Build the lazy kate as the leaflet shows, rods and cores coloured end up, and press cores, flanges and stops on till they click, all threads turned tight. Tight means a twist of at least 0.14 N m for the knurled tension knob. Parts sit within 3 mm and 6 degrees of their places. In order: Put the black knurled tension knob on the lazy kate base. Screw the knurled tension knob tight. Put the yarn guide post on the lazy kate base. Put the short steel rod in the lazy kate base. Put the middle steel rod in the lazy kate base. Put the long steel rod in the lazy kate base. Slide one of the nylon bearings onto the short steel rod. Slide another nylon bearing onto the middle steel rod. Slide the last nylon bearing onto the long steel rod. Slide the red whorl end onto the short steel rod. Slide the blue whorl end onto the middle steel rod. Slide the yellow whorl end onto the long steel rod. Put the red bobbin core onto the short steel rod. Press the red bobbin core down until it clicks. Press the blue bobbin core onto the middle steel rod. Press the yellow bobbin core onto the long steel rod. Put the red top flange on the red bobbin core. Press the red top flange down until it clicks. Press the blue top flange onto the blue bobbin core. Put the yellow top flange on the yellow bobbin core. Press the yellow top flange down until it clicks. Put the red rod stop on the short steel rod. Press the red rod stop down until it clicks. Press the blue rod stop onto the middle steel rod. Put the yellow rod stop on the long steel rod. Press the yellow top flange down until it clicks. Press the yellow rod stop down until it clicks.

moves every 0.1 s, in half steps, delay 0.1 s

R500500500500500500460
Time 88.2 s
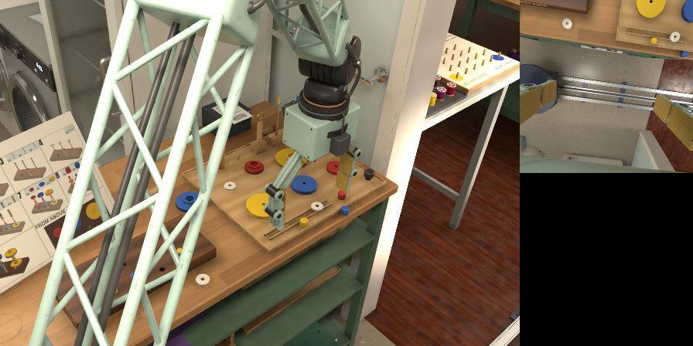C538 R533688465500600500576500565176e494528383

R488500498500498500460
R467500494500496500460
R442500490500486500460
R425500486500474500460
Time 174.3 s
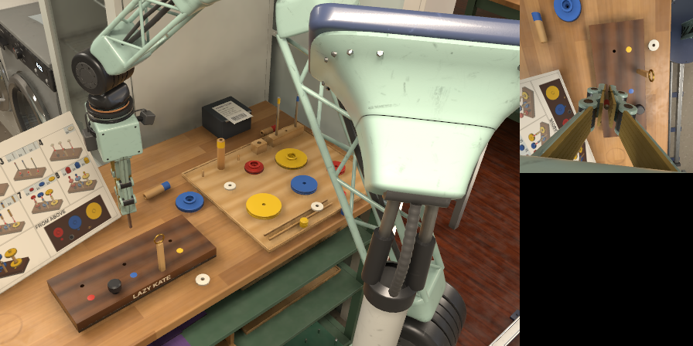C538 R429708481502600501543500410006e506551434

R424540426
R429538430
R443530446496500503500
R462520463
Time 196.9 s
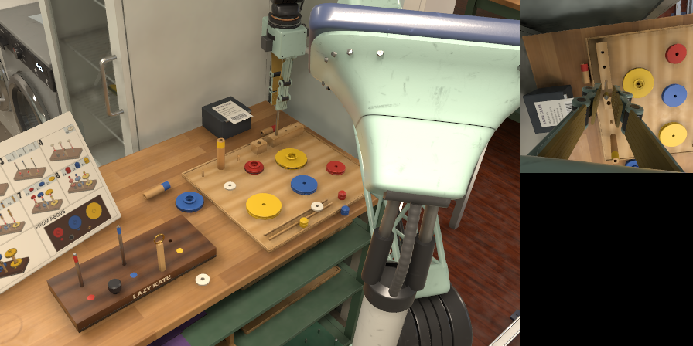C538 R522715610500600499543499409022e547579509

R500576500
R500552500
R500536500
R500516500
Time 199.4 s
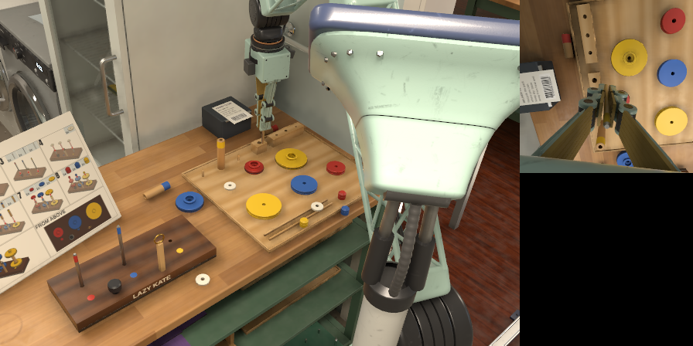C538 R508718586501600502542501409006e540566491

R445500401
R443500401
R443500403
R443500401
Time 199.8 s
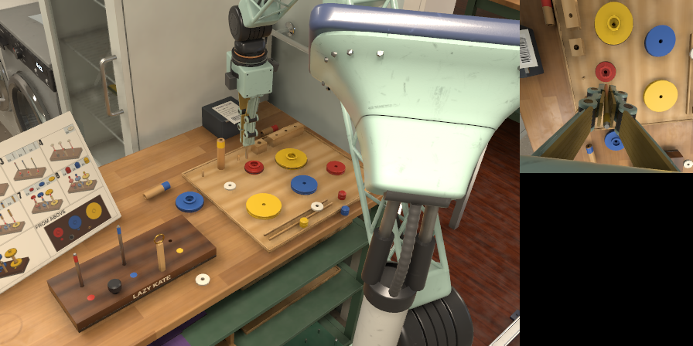C538 R497718566501600501542501409006e534559479

R443500401
R443500401
R443498403
R443500401
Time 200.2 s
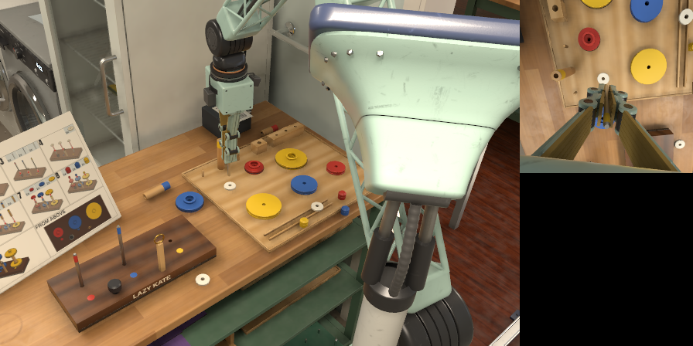C538 R485718546501600501543501409006e530554468

R443500401
R443500401
R441500402
R441500402
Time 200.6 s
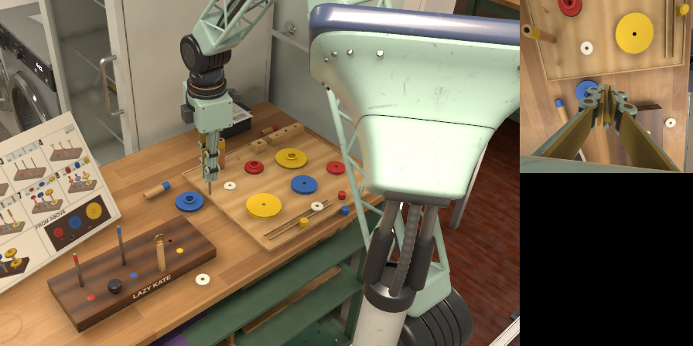C538 R473718525501600502542501409006e525551456

R443502401
R446500405
R448500411
R458500431
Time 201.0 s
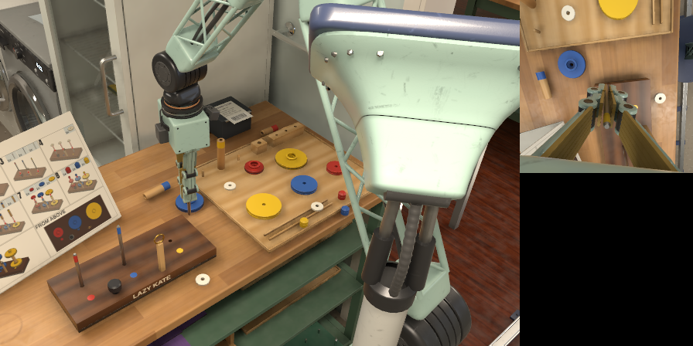C538 R462718505501600502543501409006e520548446

R471500454
R487500478
hold
R498500502
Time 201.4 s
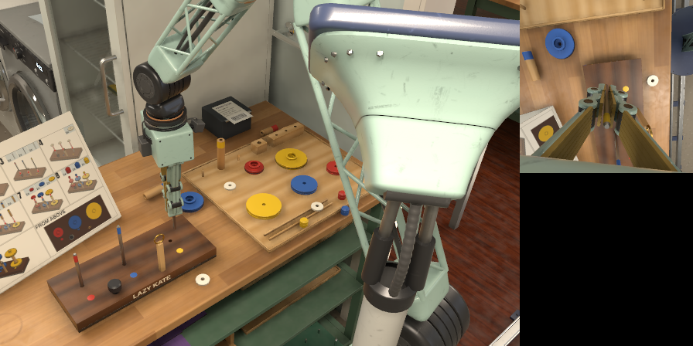C538 R457718497500600500543500410006e519548444

hold
hold
hold
R497506496
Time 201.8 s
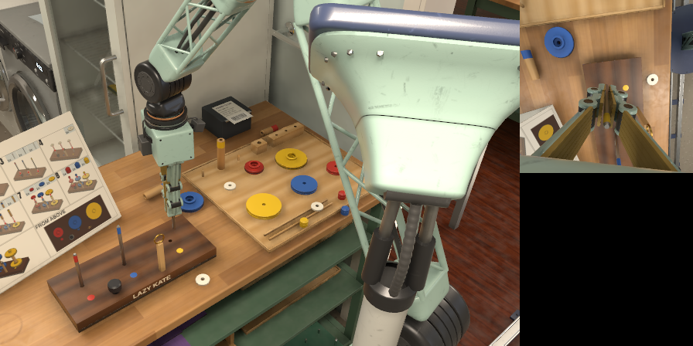C538 R457718497500600500543500409006e519548444

R495510491
R491512483
R489510477
R489510479
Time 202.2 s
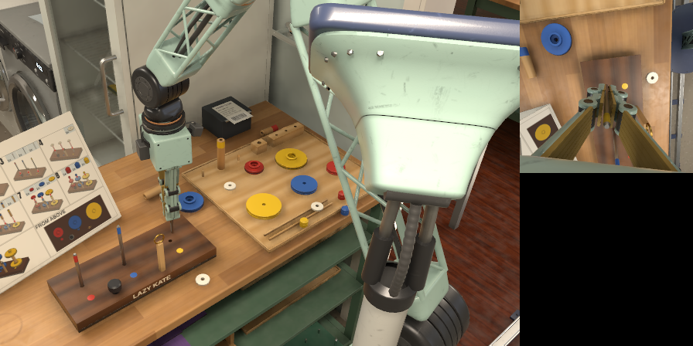C538 R455720494500600500542500409006e517549444

R492512487
R497512494
R498514498
R500514500
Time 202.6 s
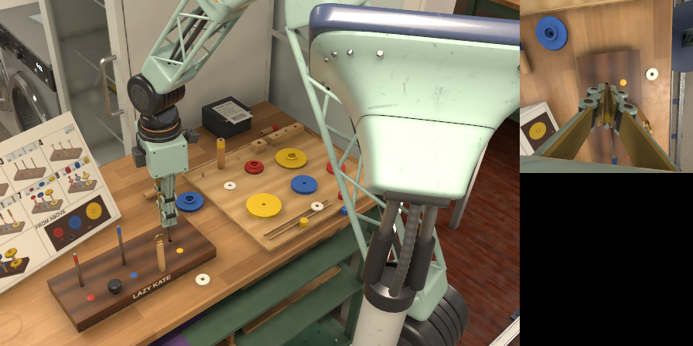C538 R454723492500600500543500410006e515550444

R500516500
R502524500
R502536500
R502542498
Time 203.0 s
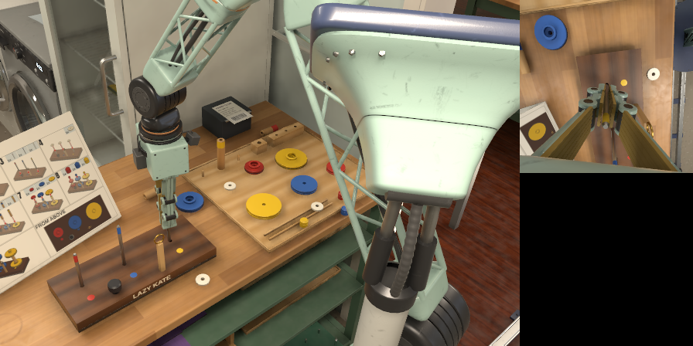C538 R454724493500600500542500409007e514550445

R500542498
R500532498
hold
hold
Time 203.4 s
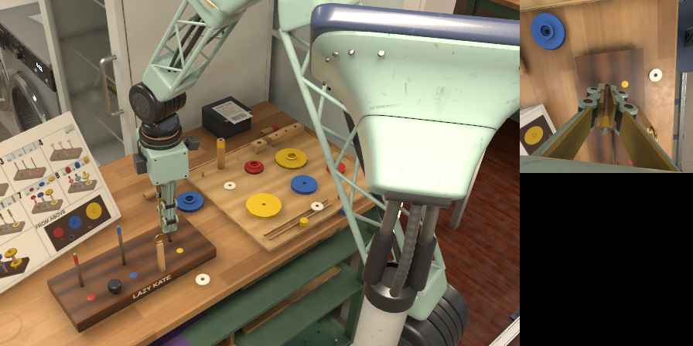C538 R454727492500600500543500409006e513551446

hold
R502512498
R502504498
R500504500
hold
